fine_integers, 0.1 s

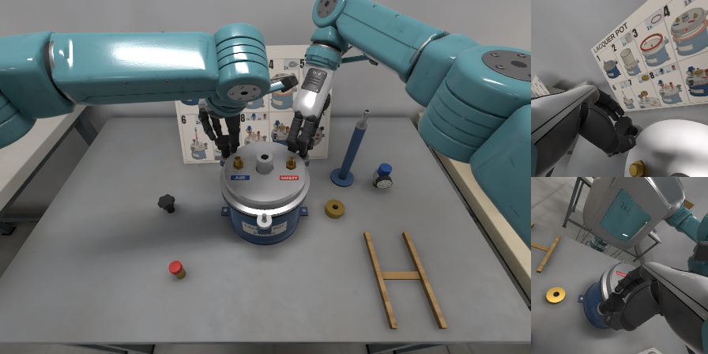R 557 -86 946, 0 0 -100, -86 51 0, 43, tips 15 18 124, 21 76 125, 4 76 125. L 558 84 945, 0 0 -100, -77 -64 0, 43, tips 15 -18 124, 21 -76 126, 4 -76 126. Base. Head 0 50. Camera 178 0 1279, 64 0 -77, 0 -100 0
55664,-8572,94625,-15577,27273,-52,4332,1499,1767,12400,2075,7601,12506,364,7598,12532,55834,8431,94534,28445,-13287,2,4341,1509,-1777,12436,2061,-7619,12571,355,-7617,12570,0,0,0,-17,8740

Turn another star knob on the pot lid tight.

55643,-8526,94617,-15585,27267,-40,3936,1499,2067,12400,2075,7301,12506,364,7198,12532,55839,8433,94539,28437,-13301,-7,3782,1509,-2177,12436,2061,-7119,12571,455,-7117,12570,-12,-15,0,-14,8735
